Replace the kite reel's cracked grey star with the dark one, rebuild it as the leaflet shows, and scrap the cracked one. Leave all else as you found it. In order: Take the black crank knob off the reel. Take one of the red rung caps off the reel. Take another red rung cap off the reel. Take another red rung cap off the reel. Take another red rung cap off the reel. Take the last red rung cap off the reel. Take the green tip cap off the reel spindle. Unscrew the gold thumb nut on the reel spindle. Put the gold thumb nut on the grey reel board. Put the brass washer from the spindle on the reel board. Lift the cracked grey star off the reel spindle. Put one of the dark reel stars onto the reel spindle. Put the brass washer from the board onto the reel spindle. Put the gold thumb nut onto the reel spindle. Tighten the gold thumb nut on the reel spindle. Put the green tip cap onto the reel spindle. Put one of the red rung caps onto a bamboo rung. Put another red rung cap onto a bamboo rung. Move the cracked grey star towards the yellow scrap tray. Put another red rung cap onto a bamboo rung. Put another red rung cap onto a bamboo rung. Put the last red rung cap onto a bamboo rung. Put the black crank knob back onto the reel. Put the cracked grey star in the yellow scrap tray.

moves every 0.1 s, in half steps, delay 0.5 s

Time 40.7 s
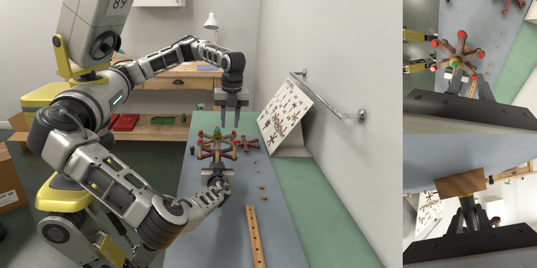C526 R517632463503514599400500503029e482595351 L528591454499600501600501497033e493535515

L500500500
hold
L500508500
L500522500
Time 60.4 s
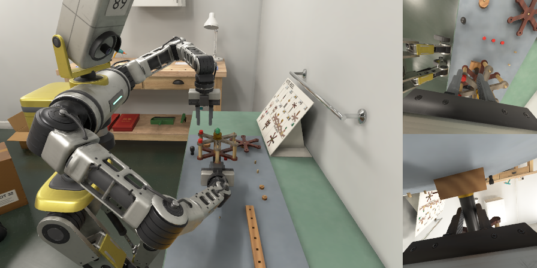C526 R517632463503514599400500503029e482595351 L503597472500600501600500497033e479537539

L500508500
L501522502
L501528502
L500524500
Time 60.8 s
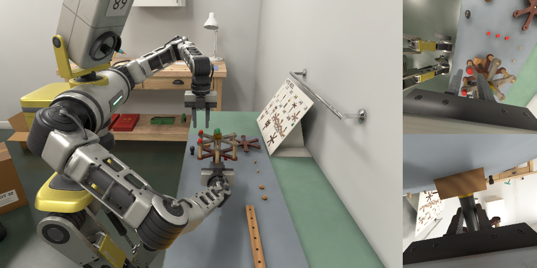C526 R517632463503514599400500503029e482595351 L502597469500600500600500497033e479537538

L500516500
hold
hold
L500500500500500500467
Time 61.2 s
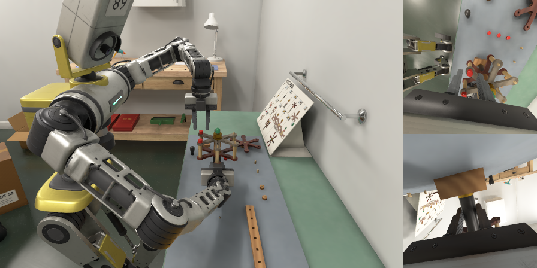C526 R517632463503514599400500503029e482595351 L502600469500600500600500497033e480539538

hold
hold
hold
L500498500
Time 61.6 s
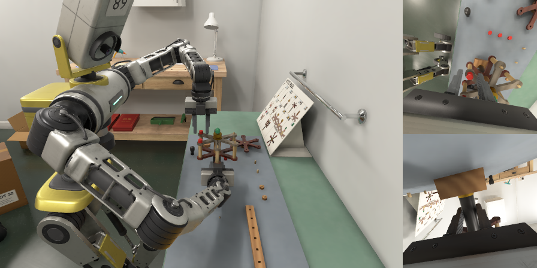C526 R517632463503514599400500503029e482595351 L502603469500600500600500497033e480540538

L500488500
L500478500
L501474506
L503474514
L506484535
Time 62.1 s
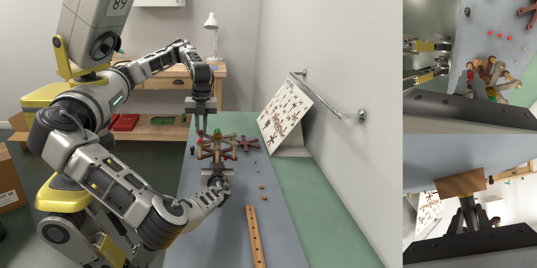C526 R517632463503514599400500503029e482595351 L502603469500600500600500497014e480540538

L509494558e461506539
L513502581e446516553
L515508593e440524554
L514522587
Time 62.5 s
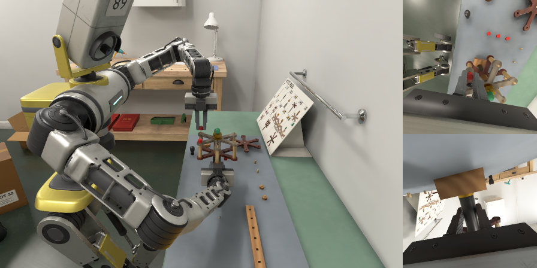C526 R516632463503514599400500503029e482595351 L502597471500600500600500497014e479538539

L512538570
L509562549
L504582531
L503596514
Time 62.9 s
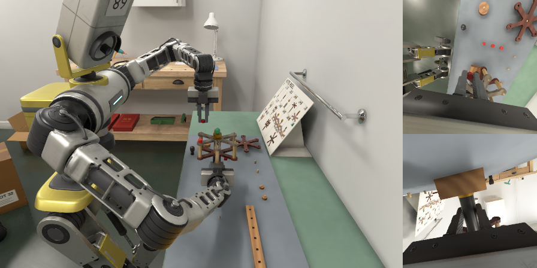C526 R516632463503514599400500503029e482595351 L504597484500600500600500497014e472540546

L502602504
L500604500e518524491
L499602498
L500596500
